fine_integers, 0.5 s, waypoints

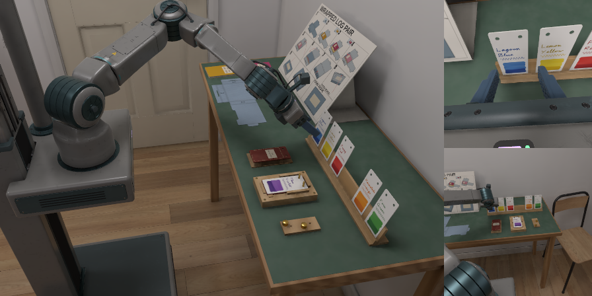R 692 -31 86, 71 0 -70, -1 -100 -1, 60. Base. Camera 252 -886 715, 16 78 -61, 98 -20 0
69164,-3068,8562,-28953,174,-12161,6028,0,0,0

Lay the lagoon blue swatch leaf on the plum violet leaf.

69857,-2094,8656,-28470,184,-13215,6028,1,0,-1
